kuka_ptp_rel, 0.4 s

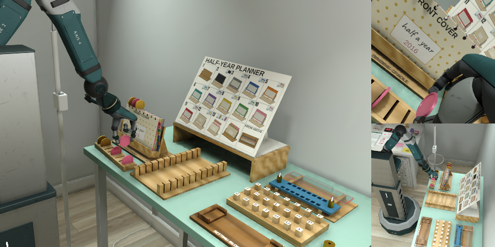R joints 94 27 131 -13 -2, 38 -461 97, -2 3 -100, -5 -100 -3, 25, tips 15 19 124, 16 72 125, 7 45 63. Torso joints 674. Base. Camera -998 163 603, 71 -62 -34, -64 -76 5

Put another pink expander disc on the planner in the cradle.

PTP_REL {A1 -2.69, A2 -3.97, A3 -14.44, A4 26.66, A5 1.21}
GRIP(9.7)
